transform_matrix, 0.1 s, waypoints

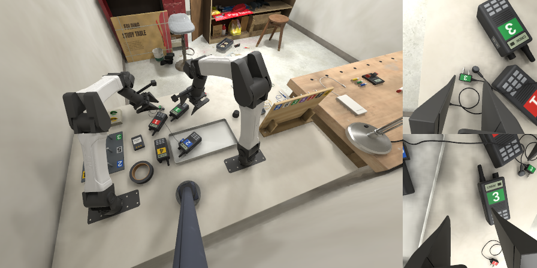R 395 -111 882, 8 23 -97, 85 48 19, 75. L 522 36 839, -1 -48 -88, -99 13 -6, 51. Camera -95 -22 1430, 49 -17 -85, -33 -94 0
right matrix: -0.513 0.855 0.081 0.395 0.843 0.484 0.234 -0.111 0.161 0.188 -0.969 0.882; gripper: 0.075
left matrix: -0.146 -0.989 -0.008 0.522 -0.867 0.132 -0.480 0.036 0.475 -0.064 -0.877 0.839; gripper: 0.051

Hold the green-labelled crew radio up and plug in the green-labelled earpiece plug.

right matrix: -0.534 0.830 0.159 0.457 0.844 0.512 0.161 -0.110 0.052 0.220 -0.974 0.880
left matrix: -0.156 -0.988 -0.007 0.522 -0.869 0.141 -0.475 0.036 0.470 -0.068 -0.880 0.839
